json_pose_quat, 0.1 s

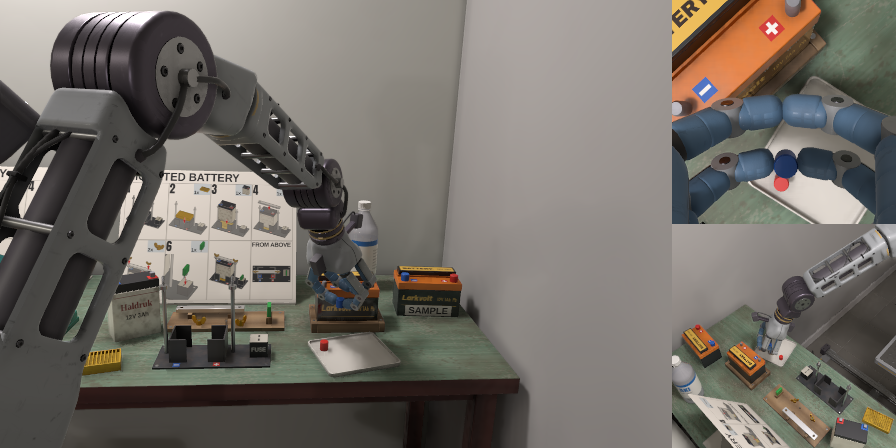R 689 582 83, 29 33 -90, 75 -66 0, 0, tips 18 -7 131, 18 7 131, -18 15 131, -18 -14 131. Camera 565 -303 454, 11 96 -25, 99 -10 4
{"arm": {"position": [0.689, 0.582, 0.083], "rotation": [0.093, -0.887, -0.402, -0.205], "gripper": 0.000, "thumb": [0.018, -0.007, 0.131], "index": [0.018, 0.007, 0.131], "middle": [-0.018, 0.015, 0.131], "ring": [-0.018, -0.014, 0.131]}}

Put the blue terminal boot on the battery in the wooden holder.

{"arm": {"position": [0.674, 0.610, 0.115], "rotation": [0.105, -0.863, -0.452, -0.200], "thumb": [0.018, -0.007, 0.129], "index": [0.018, 0.004, 0.128], "middle": [-0.018, 0.011, 0.129], "ring": [-0.018, -0.010, 0.129]}}
